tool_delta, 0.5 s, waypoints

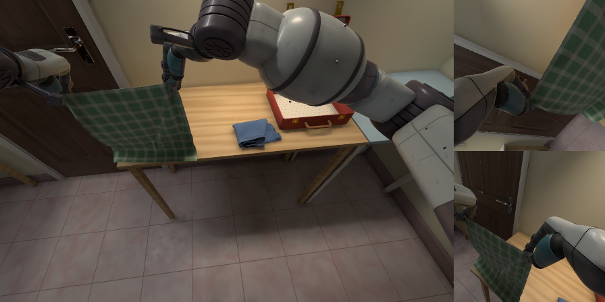R -147 296 438, -38 93 3, -36 -17 92, 0, tips 20 51 153, 31 64 155, 4 57 153. L -438 312 403, -46 87 18, -6 17 -98, 0, tips 20 -53 153, 31 -65 156, 5 -59 152. Base. Head -6 54. Camera 600, 0 81 59, 100 0 0

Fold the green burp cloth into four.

R522473467500500500500t506535484i496473487m503492495 L488527463500500500500t506465483i496528487m501507496 B500500500
